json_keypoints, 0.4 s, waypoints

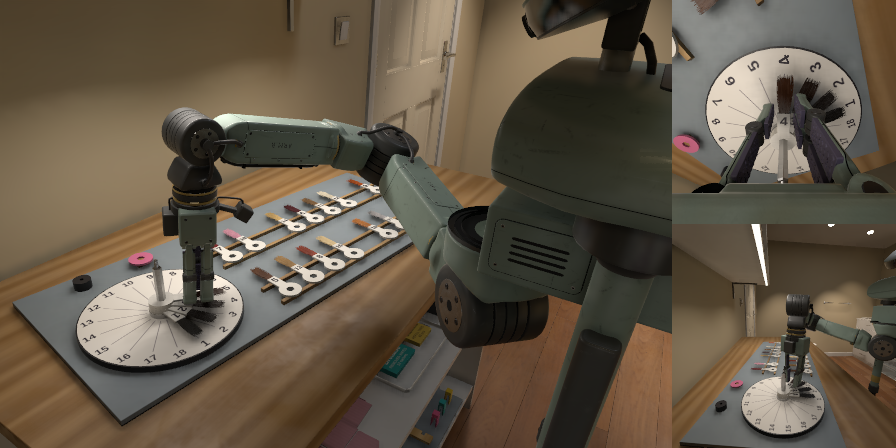R 652 108 61, 5 5 -100, -78 62 0, 25. Base. Camera 120 564 518, 46 -76 -45, -85 -53 3
{"arm": {"points": [646.0, 101.3, 180.5, 669.4, 93.4, 60.9, 634.0, 121.7, 60.7]}, "base": [0.0, 0.0, 0.000]}

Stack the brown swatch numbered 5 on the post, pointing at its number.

{"arm": {"points": [644.3, 97.9, 194.6, 668.9, 86.4, 75.0, 630.9, 119.4, 74.7]}, "base": [0.1, 0.0, 0.000]}
